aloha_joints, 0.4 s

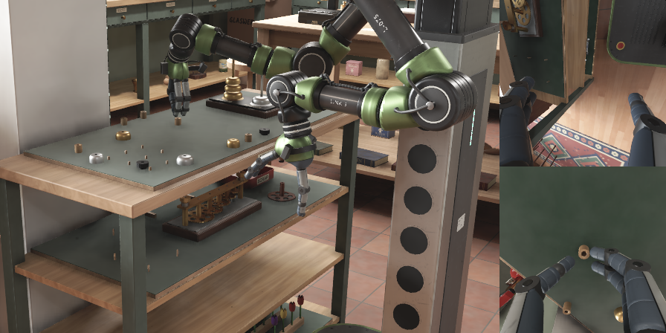R joints -24 31 76 -32 -82 -128, 656 -27 57, 0 0 -100, -86 51 0, 22, tips 0 -20 146, 12 19 146, -12 20 147. L joints -3 -51 143 0 -108 0, 176 217 -8, 39 -2 -92, -92 5 -39, 126, tips 0 75 145, 12 -74 147, -12 -74 147. Torso joints 577. Base. Camera -638 1573 565, 52 -80 -31, -83 -55 3
[-0.055, -0.897, 2.488, 0.000, -1.891, 0.006, 1.00, 0.000, 0.075, 0.145, 0.012, -0.074, 0.147, -0.012, -0.074, 0.147, -0.418, 0.537, 1.332, -0.554, -1.439, -2.235, 0.17, 0.000, -0.020, 0.146, 0.012, 0.019, 0.146, -0.012, 0.020, 0.147, 0.577, 0.000, 0.000, 0.000]

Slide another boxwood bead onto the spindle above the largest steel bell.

[-0.055, -0.897, 2.488, 0.000, -1.891, 0.006, 1.00, 0.000, 0.075, 0.145, 0.012, -0.074, 0.147, -0.012, -0.074, 0.147, -0.416, 0.524, 1.285, -0.558, -1.387, -2.205, 0.17, 0.000, -0.020, 0.146, 0.012, 0.019, 0.146, -0.012, 0.019, 0.147, 0.577, 0.000, 0.000, 0.000]
